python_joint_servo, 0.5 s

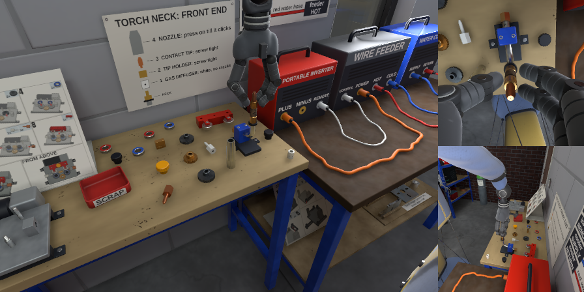R joints 129 27 -125 120 -60 22 -73, 650 -107 1001, 0 0 -100, -33 -95 0, 19, tips 0 -22 177, 15 20 178, -15 21 178. Torso joints 629. Base. Camera 183 326 1320, 66 -45 -60, -58 -81 -3
arm.servo_j([2.252, 0.474, -2.189, 2.100, -1.048, 0.379, -1.271])
arm.gripper.move(0.019)
arm.move_thumb(0.000, -0.022, 0.177)
arm.move_index(0.015, 0.020, 0.178)
arm.move_middle(-0.015, 0.021, 0.178)
torso.move(0.629)
base.move(0.000, 0.000, 0.000)

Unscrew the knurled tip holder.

arm.servo_j([2.208, 0.512, -2.129, 2.112, -1.108, 0.358, -0.317])
arm.gripper.move(0.020)
torso.move(0.630)
